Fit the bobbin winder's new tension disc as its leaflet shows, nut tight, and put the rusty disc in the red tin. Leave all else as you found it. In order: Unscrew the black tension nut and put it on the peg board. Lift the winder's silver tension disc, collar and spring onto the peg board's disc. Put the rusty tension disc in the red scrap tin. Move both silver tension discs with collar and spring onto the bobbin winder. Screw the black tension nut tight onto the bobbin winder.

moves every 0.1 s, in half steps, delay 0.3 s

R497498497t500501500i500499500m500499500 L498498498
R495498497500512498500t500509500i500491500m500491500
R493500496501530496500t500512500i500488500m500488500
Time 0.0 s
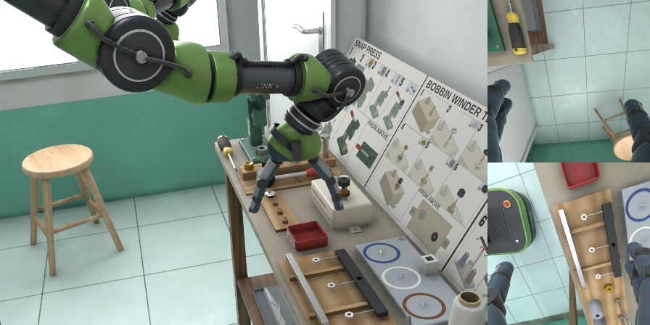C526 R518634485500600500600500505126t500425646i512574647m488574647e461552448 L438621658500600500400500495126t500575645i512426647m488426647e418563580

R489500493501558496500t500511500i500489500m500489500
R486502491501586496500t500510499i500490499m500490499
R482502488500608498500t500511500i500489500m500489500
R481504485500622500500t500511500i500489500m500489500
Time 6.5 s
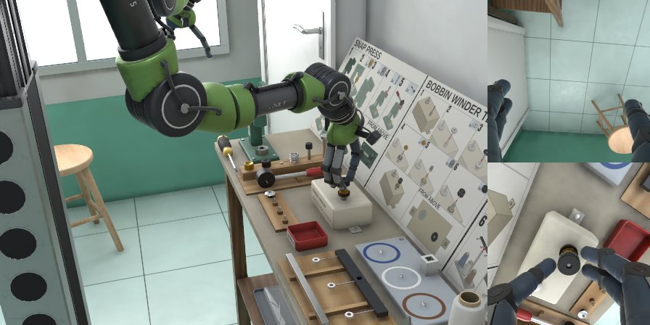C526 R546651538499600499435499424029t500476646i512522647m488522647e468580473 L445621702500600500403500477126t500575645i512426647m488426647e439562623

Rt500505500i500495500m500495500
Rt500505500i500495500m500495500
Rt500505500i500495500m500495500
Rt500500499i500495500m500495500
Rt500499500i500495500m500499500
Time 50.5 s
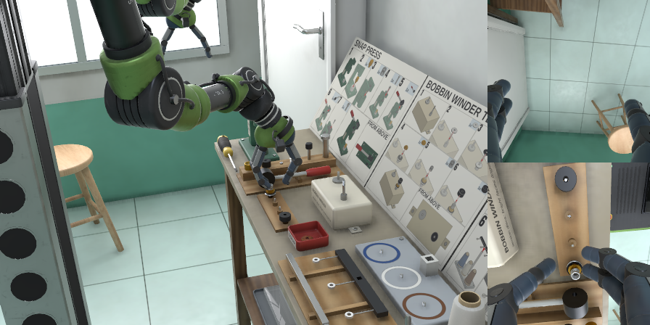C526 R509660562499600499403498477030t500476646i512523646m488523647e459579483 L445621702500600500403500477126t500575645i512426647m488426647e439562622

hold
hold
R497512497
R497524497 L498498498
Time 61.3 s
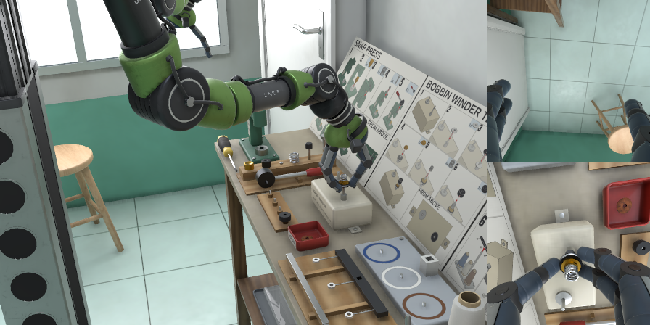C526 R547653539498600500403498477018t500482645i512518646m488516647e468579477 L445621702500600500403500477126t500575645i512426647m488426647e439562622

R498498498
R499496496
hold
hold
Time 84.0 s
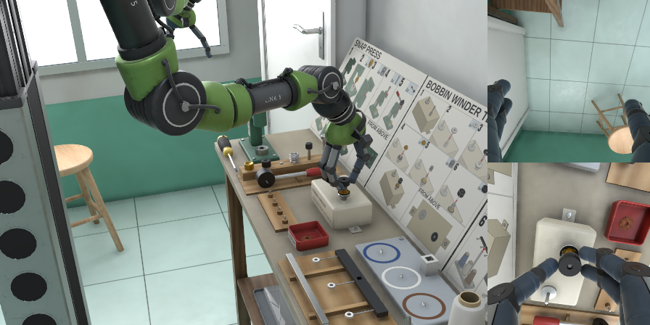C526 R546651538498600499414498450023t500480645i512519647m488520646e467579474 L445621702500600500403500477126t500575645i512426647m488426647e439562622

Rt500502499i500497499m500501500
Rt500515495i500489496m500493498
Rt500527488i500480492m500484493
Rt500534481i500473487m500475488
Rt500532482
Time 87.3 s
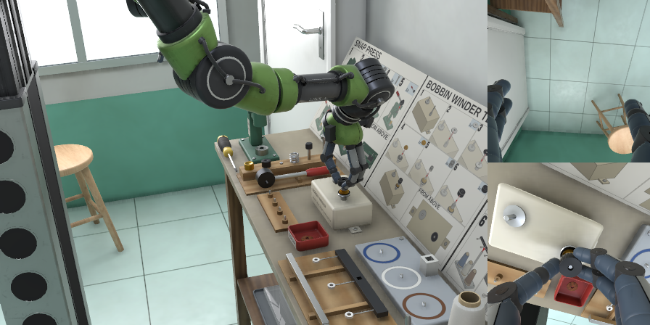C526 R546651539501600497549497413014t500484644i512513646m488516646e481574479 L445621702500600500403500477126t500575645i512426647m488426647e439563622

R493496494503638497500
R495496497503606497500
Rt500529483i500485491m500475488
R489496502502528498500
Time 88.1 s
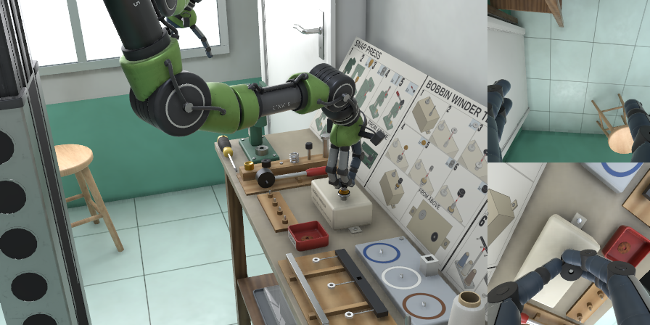C526 R547651538499600498438498422008t500485644i512502642m488518647e468579473 L446621702500600500403500477126t500575645i512426647m488426647e439563622

R489496502502500500500t500505498i500498499m500495499
R489496502502496500500t500499500i500501500m500501500
R489496502t500498500i500502500m500502500
R489492502500494500500t500497500i500503500m500503500
R489482504t500495500i500508501m500505500
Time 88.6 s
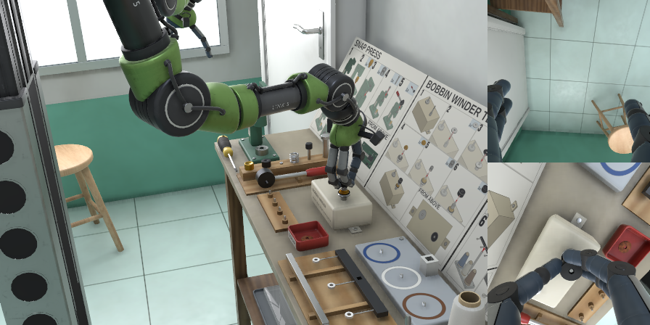C526 R547651538499600498438498422010t500484644i512503643m488520647e468579473 L445621702500600500403500477126t500575645i512426647m488426647e439562622

R489470504t500484501i500527502m500513500
R489454502t500481501i500532502m500514500
R490444500t500486501i500538500m500510499
R493432496i500518500
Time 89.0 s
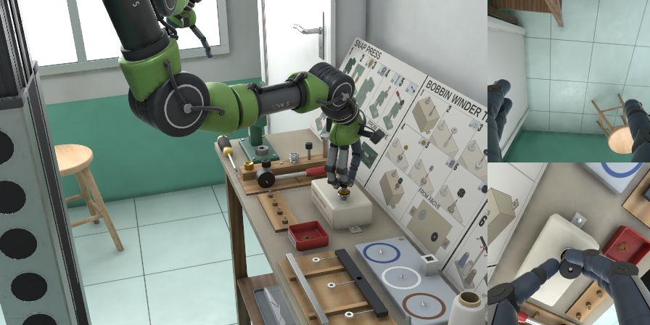C526 R547649538500600498440498420023t500477644i512510644m488525647e468579473 L445621702500600500403500477126t500575645i512426647m488426647e439562623

R489422493i500504501
R472414489i500495501m500501500
R456410486i500495501
R444416485
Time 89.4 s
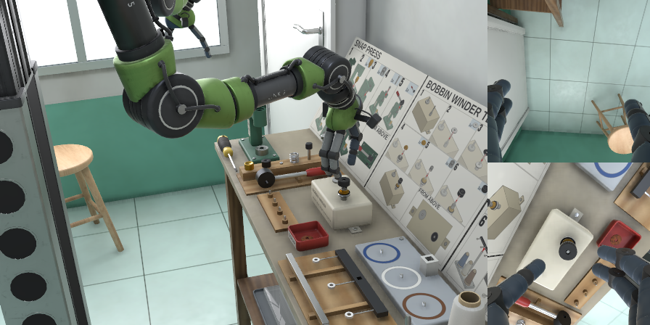C526 R545639538499600498440498420057t500464645i512541645m488535646e466580472 L445621702500600500403500477126t500575645i512426647m488426647e439562623

R446426486
R454444487
R468462489
R481478494
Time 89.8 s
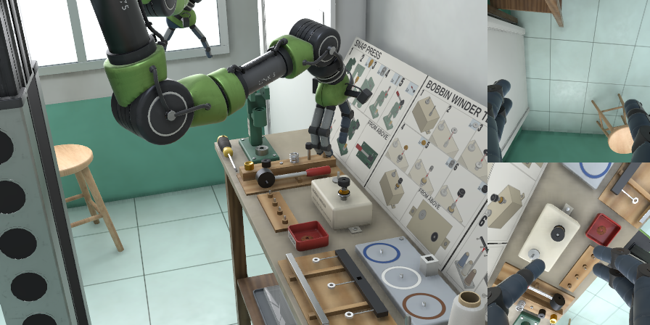C526 R538626536500600498440499420055t500464645i512536646m488535646e461581469 L445621702500600500403500477126t500575645i512426647m488426647e439562622

hold
R497496497
hold
hold
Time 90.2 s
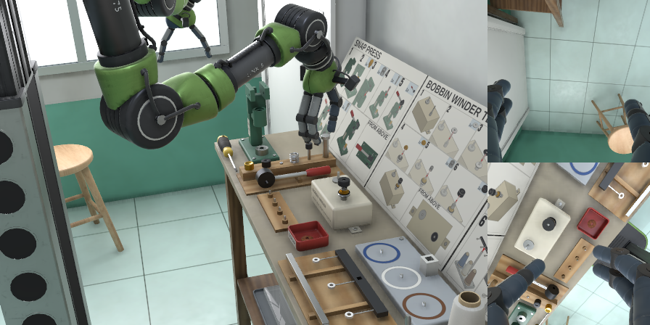C526 R534621535499600498440498420055t500464645i512536646m488535646e459582467 L445621702500600500403500477126t500575645i512426647m488426647e439562623

hold
hold
hold
hold
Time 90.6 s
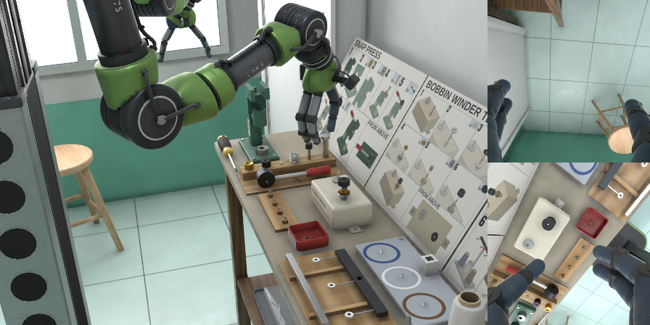C526 R534621535499600498440498420055t500464645i512536646m488535646e459582467 L445621702500600500403500477126t500575645i512426647m488426647e439562622

hold
hold
hold
hold
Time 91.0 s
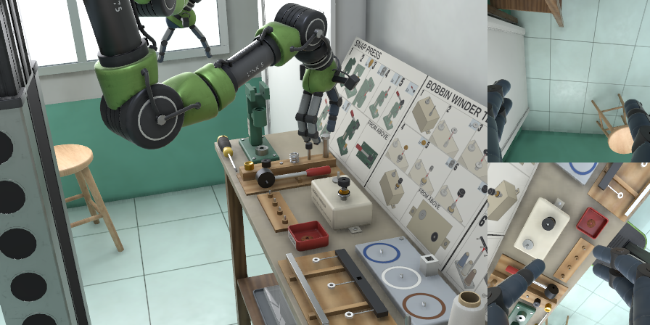C526 R534621535499600498440498420055t500464645i512536646m488535646e459582467 L445621702500600500403500477126t500575645i512426647m488426647e439562622

hold
hold
hold
hold
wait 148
done
